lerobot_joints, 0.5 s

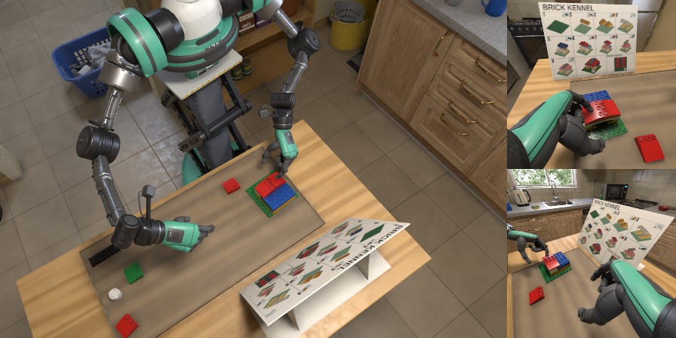R joints 33 54 -9 73 98 -88 -21, 478 -371 1062, -27 50 -83, 88 48 0, 39, tips 15 10 124, 15 84 125, 6 44 74, -10 40 66, -21 39 60. L joints 36 27 -57 109 28 -59 75, 447 -69 974, -7 -58 -81, -100 4 6, 37, tips 15 -10 124, 18 -81 125, 6 -43 74, -10 -40 66, -21 -39 59. Torso joints 363. Base. Camera 891 -485 2014, -40 31 -86, 66 75 -4
{"right_j1.pos": 32.8, "right_j2.pos": 53.9, "right_j3.pos": -8.6, "right_j4.pos": 72.6, "right_j5.pos": 98.3, "right_j6.pos": -88.3, "right_j7.pos": -20.9, "right_grip.pos": 40, "right_thumb_x.pos": 14.9, "right_thumb_y.pos": 10.0, "right_thumb_z.pos": 124.4, "right_index_x.pos": 15.2, "right_index_y.pos": 83.6, "right_index_z.pos": 125.5, "right_middle_x.pos": 6.2, "right_middle_y.pos": 43.5, "right_middle_z.pos": 74.4, "right_ring_x.pos": -9.7, "right_ring_y.pos": 40.1, "right_ring_z.pos": 65.9, "right_little_x.pos": -21.4, "right_little_y.pos": 38.7, "right_little_z.pos": 59.9, "left_j1.pos": 36.0, "left_j2.pos": 27.4, "left_j3.pos": -56.7, "left_j4.pos": 108.9, "left_j5.pos": 28.4, "left_j6.pos": -59.0, "left_j7.pos": 74.6, "left_grip.pos": 38, "left_thumb_x.pos": 15.2, "left_thumb_y.pos": -10.2, "left_thumb_z.pos": 124.4, "left_index_x.pos": 17.7, "left_index_y.pos": -80.6, "left_index_z.pos": 124.8, "left_middle_x.pos": 6.2, "left_middle_y.pos": -43.4, "left_middle_z.pos": 74.3, "left_ring_x.pos": -10.0, "left_ring_y.pos": -40.4, "left_ring_z.pos": 65.7, "left_little_x.pos": -21.1, "left_little_y.pos": -39.5, "left_little_z.pos": 59.2, "t1.pos": 362.8, "forward.pos": 0.0, "left.pos": 0.0, "turn_left.pos": 0.0}

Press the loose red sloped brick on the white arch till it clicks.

{"right_j1.pos": 33.7, "right_j2.pos": 53.6, "right_j3.pos": -9.0, "right_j4.pos": 71.5, "right_j5.pos": 98.0, "right_j6.pos": -88.6, "right_j7.pos": -21.3, "right_grip.pos": 40, "right_thumb_x.pos": 14.9, "right_thumb_y.pos": 9.8, "right_thumb_z.pos": 124.4, "right_index_x.pos": 15.1, "right_index_y.pos": 83.7, "right_index_z.pos": 125.5, "right_middle_x.pos": 6.3, "right_middle_y.pos": 43.6, "right_middle_z.pos": 74.0, "right_ring_x.pos": -9.7, "right_ring_y.pos": 40.1, "right_ring_z.pos": 65.9, "right_little_x.pos": -21.3, "right_little_y.pos": 38.6, "right_little_z.pos": 59.9, "left_j1.pos": 36.1, "left_j2.pos": 26.4, "left_j3.pos": -57.4, "left_j4.pos": 107.0, "left_j5.pos": 29.5, "left_j6.pos": -59.8, "left_j7.pos": 74.0, "left_grip.pos": 40, "left_thumb_x.pos": 15.2, "left_thumb_y.pos": -10.3, "left_thumb_z.pos": 124.4, "left_index_x.pos": 13.7, "left_index_y.pos": -85.4, "left_index_z.pos": 125.4, "left_middle_x.pos": 6.2, "left_middle_y.pos": -43.4, "left_middle_z.pos": 74.4, "left_ring_x.pos": -9.8, "left_ring_y.pos": -40.0, "left_ring_z.pos": 65.1, "left_little_x.pos": -21.1, "left_little_y.pos": -39.8, "left_little_z.pos": 59.3, "t1.pos": 361.9, "forward.pos": -0.1, "left.pos": 0.0, "turn_left.pos": 0.0}
